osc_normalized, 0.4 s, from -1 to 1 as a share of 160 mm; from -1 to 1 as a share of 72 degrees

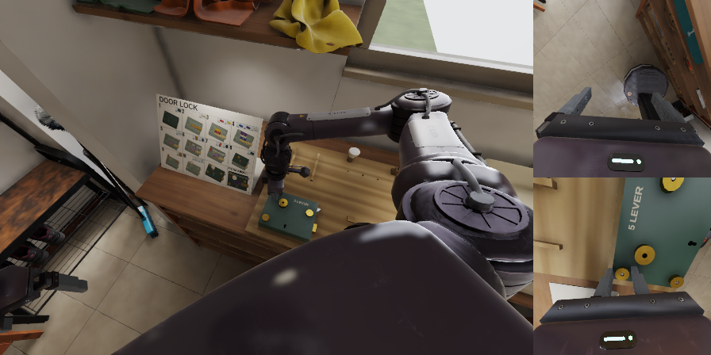R 415 -246 71, 0 0 -100, -82 57 0, 32. L 333 311 264, 0 0 -100, 0 -100 0, 110. Base. Head -30 56. Camera 117 -36 697, 49 -28 -83, -50 -86 0

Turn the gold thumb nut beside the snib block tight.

[-0.001, -0.001, 0.002, 0.001, 0.002, 0.707, 0.42, 0.000, 0.000, 0.000, 0.000, 0.000, 0.000, -1.00, 0.000, 0.000, 0.000, 0.000, 0.000]
